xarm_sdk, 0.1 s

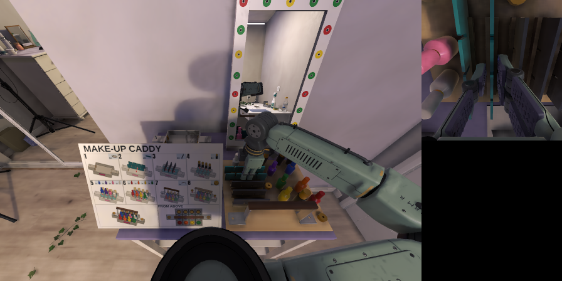R 557 -142 57, 0 0 -100, -100 -1 0, 15. Base. Camera 238 0 554, 72 0 -70, 1 -100 0
arm.set_servo_cartesian([557.2, -142.4, 56.7, 179.9, 0.2, -89.7])
arm.set_gripper_position(108)
base.move(0.0, 0.0, 0.0)

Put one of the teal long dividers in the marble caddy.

arm.set_servo_cartesian([557.1, -142.5, 56.8, 180.0, 0.2, -89.7])
arm.set_gripper_position(1)
base.move(0.0, 0.1, 0.0)
